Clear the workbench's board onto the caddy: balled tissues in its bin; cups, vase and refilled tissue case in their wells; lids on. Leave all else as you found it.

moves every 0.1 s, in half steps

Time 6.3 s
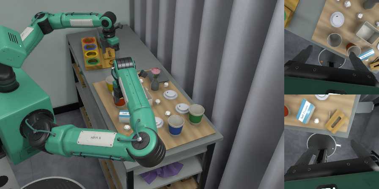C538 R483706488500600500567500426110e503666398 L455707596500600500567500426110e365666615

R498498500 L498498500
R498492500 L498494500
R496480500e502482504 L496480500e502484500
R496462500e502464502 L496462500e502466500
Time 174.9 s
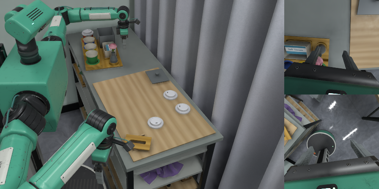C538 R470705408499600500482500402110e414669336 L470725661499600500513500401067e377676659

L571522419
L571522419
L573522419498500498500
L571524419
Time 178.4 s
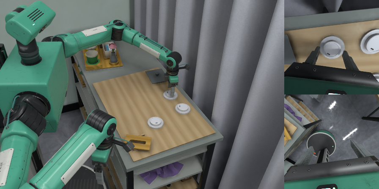C538 R471705407499600500482500402110e414670336 L542758584500600500514500401067e462683629

L498528500500500500497
L498516500
L498506500500500500497
hold
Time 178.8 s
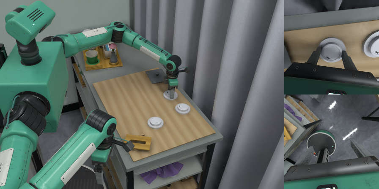C538 R470705407500600500482500402110e414670336 L542762584500600500514500401061e463685628

L498502502500500500497
hold
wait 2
L498498502500500500497
L496480504500500500496
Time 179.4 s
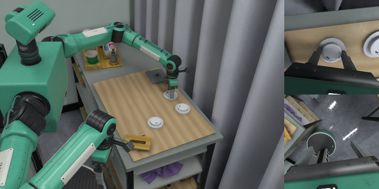C538 R470705407499600500482500402110e414670336 L542762584500600500514500401058e463685628

L490458508500500500508e492478510
L472446526e476468528
L451448545500500500508
L431456565
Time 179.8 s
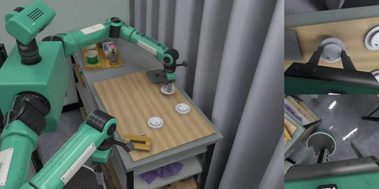C538 R471705407499600500482500402110e414670336 L538754587500600500514500401057e457680634

L423460573
L419462577
L417462577
L417462577
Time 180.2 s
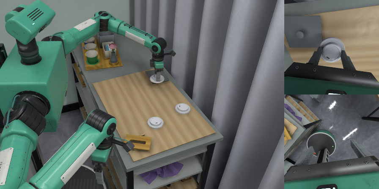C538 R470705408499600500482500402110e414670336 L520745605500600500514500401056e438677648

L419460577
L419460577
L419462577
L419462577
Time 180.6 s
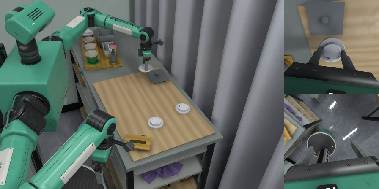C538 R470705408499600500482500402110e414670336 L503737621500600500513500401056e417675656

L419462577
L419462577
L417462575
L417462575
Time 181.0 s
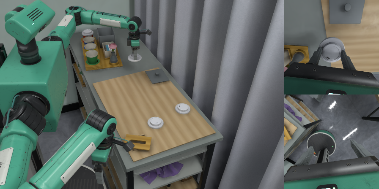C538 R470705408499600500482500402110e414670336 L488730635500600500513500401056e395675660

L419460577
L419462577
Re502496500 L419464575e420516493
L417474577
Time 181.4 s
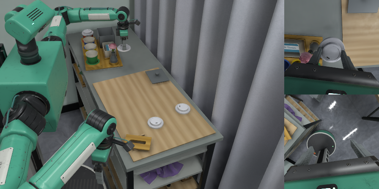C538 R470705408499600500482500402110e414669336 L470723651500600500513500401056e376677659

L415484579500500500508
L413494581
L413496579
L415498579e442512481
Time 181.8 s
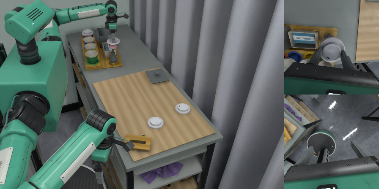C538 R470705408499600500482500402110e414669336 L452720668501600500513499401055e360680655

L415500579e444516479
L415510579
L415522577502500502500
L419538575
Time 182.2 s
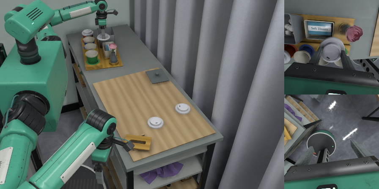C538 R470705408500600500482500402110e414669336 L432722687500600500513500401055e348682650

L425542569502500500508e466506484
L439538555e476508488
L455526539e482508490
L476512520
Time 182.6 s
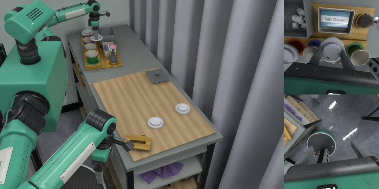C538 R470705408500600500482500402110e414669336 L421730698500600500513500401054e343683647

L490502506
L498498498
hold
hold
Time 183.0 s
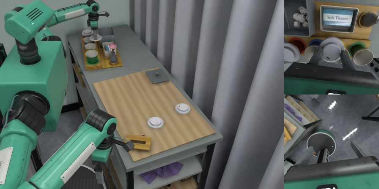C538 R470705408499600500482500402110e414669336 L419731700500600500513500401054e342683647

hold
hold
L500496496
hold
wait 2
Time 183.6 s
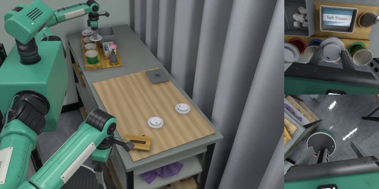C538 R471705408499600500482500402110e414669336 L419731700500600500513500401054e342683647

L484502512504500504500
L468504526508500510500
L451508541514500514500
L443512549516500516500
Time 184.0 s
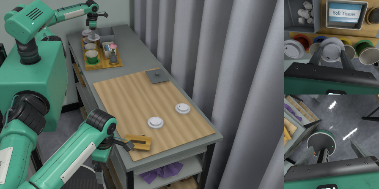C538 R470705408499600500482500402110e414669336 L413732705494600506513506401054e342682647

L449518541514500514500
L468520528510500510500e500500500
L484520514
L492520506502500502500
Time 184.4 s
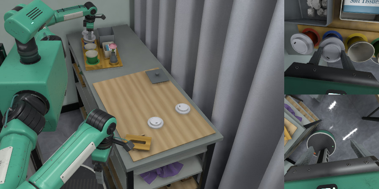C538 R470705408500600500482500402110e414669336 L406737711486598512512514402055e341681647

L488512508
L482504512500500498508
L484504510490500488508
L490508504480500478508
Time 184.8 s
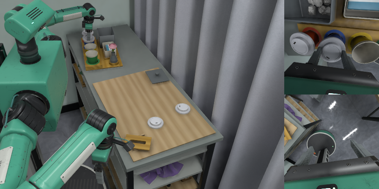C538 R471705408499600500482500402110e414669336 L404739713489599510513511401058e340681646

L498510498482500480508
L502510496488500486500
L504504496494500494508
hold
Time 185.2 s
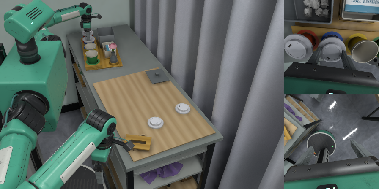C538 R470705408500600500482500402110e414669336 L404741714500600501513501401059e340684646

hold
hold
L498510496
L498516496498500500508
L498524496
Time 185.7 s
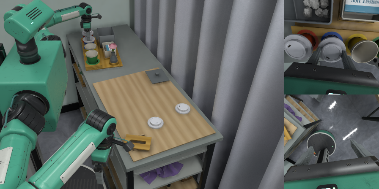C538 R470705407500600500482500402110e414669336 L404741713500600501514501401060e340684646

L498528498
L498528496
hold
hold
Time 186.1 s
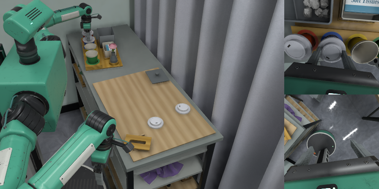C538 R470705407500600500482500402110e414669336 L404741713501600502514502401060e340684646

hold
L498512498e500508500
L498500498498500502514e500508500
L500496498e500502500
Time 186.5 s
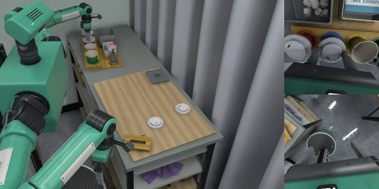C538 R470705407499600500482500402110e414669336 L404741713500600501514501401063e340685646

L500492498498500500500
L500474494
L504456488
L516454468500502500500
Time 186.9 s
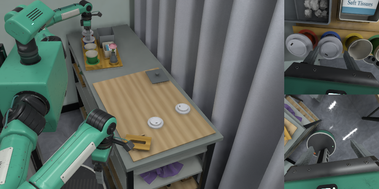C538 R470705408500600500482500402110e414669336 L405735712500600500513500401074e340684646

L529462446500506500500
L543470423500508500500e490502494
L553476409500508500497e494506496
L557480403500510498496e494504496
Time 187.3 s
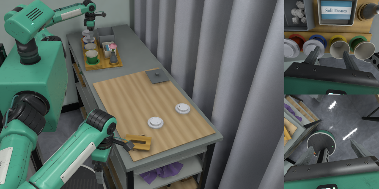C538 R470705408500600500482500402110e414669336 L413730698500600501509501400071e338683645

L557480401498510498497e504502502
L557480399498510500500e510500506
L557480399498508500500e516496510
L557480401498508500500e526500514
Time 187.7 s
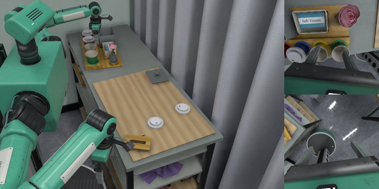C538 R470705408499600500482500402110e414669336 L427725674500600500501500400068e339683646

L559480401498510498500
L559482401500510498500
L557488399500510500500
L557498401498510500500e552494525
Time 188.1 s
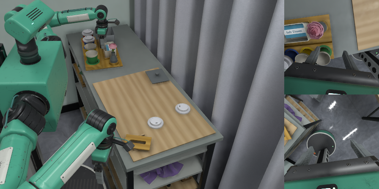C538 R470705408499600500482500402110e414669336 L440722654500600501494501400068e347682650

L557508401498510500500e560498525
Re500504500 L557514401498510500500e566492525
L557518401500510498500e576486525
L555522401500508500500
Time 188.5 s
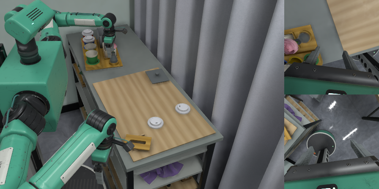C538 R470705408499600500482500402110e414670336 L451726636500600501487501401068e361680655

L557518403498508498500
L555520403498510500500
L557520403498510500500
L557520401498510498500
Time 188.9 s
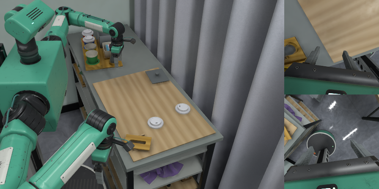C538 R470705408499600500482500402110e414669336 L465731612499600500480500402068e383676659

L555520401500510498500
L555518403500510498500
L557520403498510500500
L557520403498508500500
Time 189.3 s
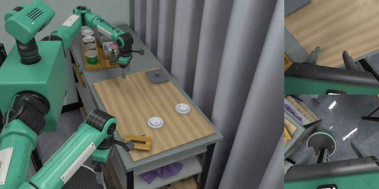C538 R470705408500600500482500402110e414669336 L476734594500600500474500403068e409674658

L555520403500508500500e629494462
L555518401500510498500e625494456
L555518403500510498500e617498450
L555520403498510498500e611502441
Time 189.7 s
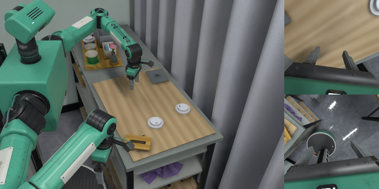C538 R470705407499600500482500402110e414669336 L490740571500600501467501406068e436674649

L555520403498510500500e609506431
L555520403500510500500e605508423
L555520403500508498500e597510419
L555520405498508498500e587510419
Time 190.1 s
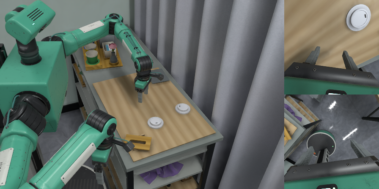C538 R471705407500600500482500402110e414670336 L501744553500600501461501408068e458675633

L555518405498510498500
L555518405500510498500
L553518409500510498500
L543514427
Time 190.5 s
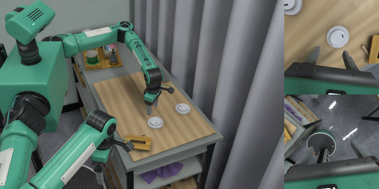C538 R471705407499600500482500402110e414670336 L515748530500600501454501411068e474678615

L531510448498504500500
L516504474
hold
L498498502
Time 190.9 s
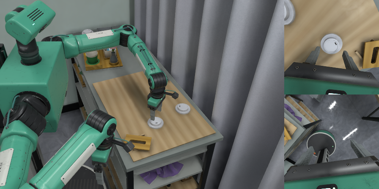C538 R471705407499600500482500402110e414670336 L518750525500600500453500412068e478680608

hold
hold
hold
L498498504
L498498506
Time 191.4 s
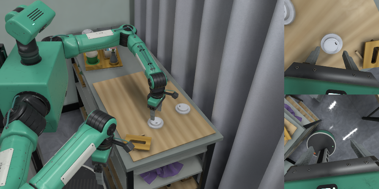C538 R471705407499600500482500402110e414670336 L518750525500600500453500412068e478680608

hold
hold
hold
L498516500500502500500
L498534498e504512490
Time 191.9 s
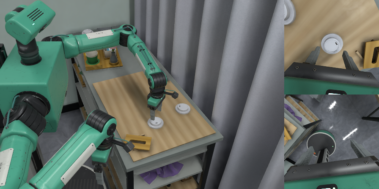C538 R470705407499600500482500402110e414670336 L518750526500600500453500412068e478680608

L500546500
L500548500500500498500
L498544502
L498530502500500500497
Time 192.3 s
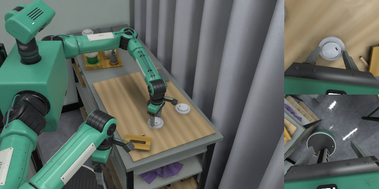C538 R471705407499600500482500402110e414669336 L518760525500600500452500412068e478685607

L498516502500500500496
L498506502500500500497
hold
L498504502500500500497
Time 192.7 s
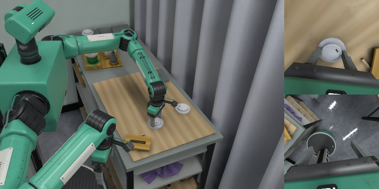C538 R470705407500600500482500402110e414669336 L518762525500600500452500412062e478686606

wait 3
L498500504
L496484506
L494464510
L482456528500500498497
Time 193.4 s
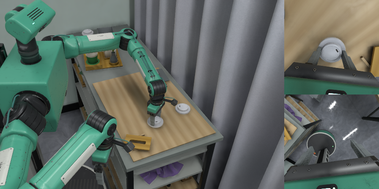C538 R471705407499600500482500402110e414669336 L518759526500600500452500412060e478684608

L467460548500500498496
L453472571500500500508e459480567
L443480587e445478581
L439484593500500502508
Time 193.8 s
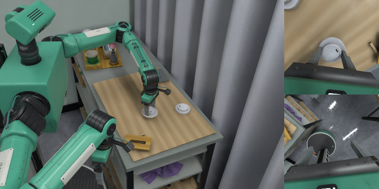C538 R470705407500600500482500402110e414670336 L509753539501600500452500412058e469680622

L439482593
L437482593
L439484595
L439484593e409486571
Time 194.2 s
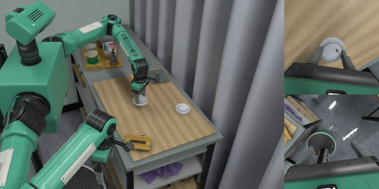C538 R470705407500600500482500402110e414670336 L496750559501600500452500412057e451678639

L439484593
L439482593
L439484593500500500508
L439484593
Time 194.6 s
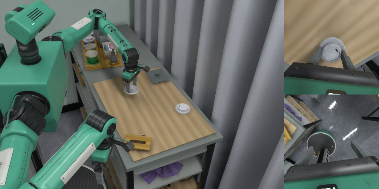C538 R470705407499600500482500402110e414670336 L483746578501600500452500412056e428676652

L439484593
L439484591
L439484591
L439484591
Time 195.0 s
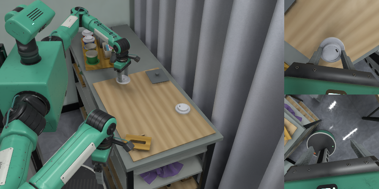C538 R470705408499600500482500402110e414670336 L470743598501600500452500412056e401676659

L439482593
L439482593
L439484591e384508486
L439484591e390514481
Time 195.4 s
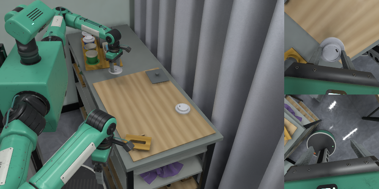C538 R470705408499600500482500402110e414670336 L457740617501600499452500412055e374677658

L439484591e400514475
L439484593e404506473
L439484593e416508469
L439484591502500502508e424506471
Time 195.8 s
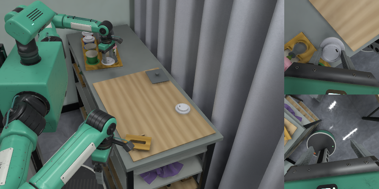C538 R470705408499600500482500402110e414670336 L446737635501600499452500412055e352679652

Re498498500 L439484591e432504467
L439484591e442508471
L439482591e448504471
L439488591e458504475
